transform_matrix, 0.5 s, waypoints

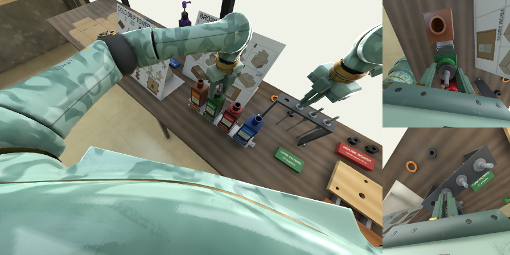R 490 -328 192, 0 0 -100, -86 -51 0, 7. L 480 -13 174, 0 0 -100, 63 -78 0, 48. Base. Camera 121 14 568, 42 10 -90, 22 -97 0
right matrix: 0.510 -0.860 0.003 0.490 -0.860 -0.510 -0.004 -0.328 0.005 -0.001 -1.000 0.192; gripper: 0.007
left matrix: 0.776 0.631 0.003 0.480 0.631 -0.776 0.001 -0.013 0.003 0.001 -1.000 0.174; gripper: 0.048
base: 0.000 0.000 0.000

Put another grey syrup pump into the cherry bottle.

right matrix: 0.510 -0.860 0.004 0.490 -0.860 -0.510 -0.003 -0.328 0.005 -0.001 -1.000 0.191
left matrix: 0.530 0.848 0.003 0.480 0.848 -0.530 0.003 -0.012 0.004 0.001 -1.000 0.174
